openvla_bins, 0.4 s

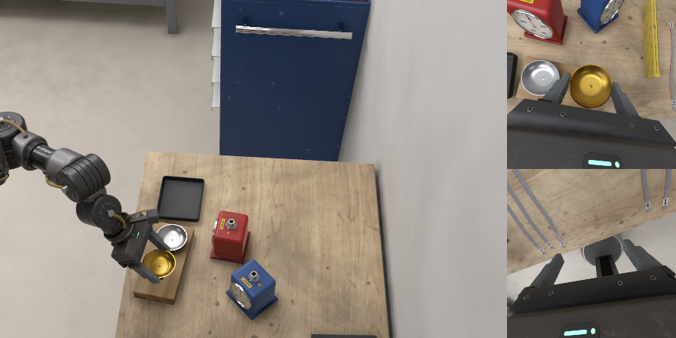R -263 542 1267, -4 62 78, -19 76 -62, 110. L -213 212 1630, 52 61 59, -19 76 -62, 73. Camera 1508, 4 -62 -78

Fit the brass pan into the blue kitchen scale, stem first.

128 128 128 128 128 128 255 144 118 111 128 130 131 148
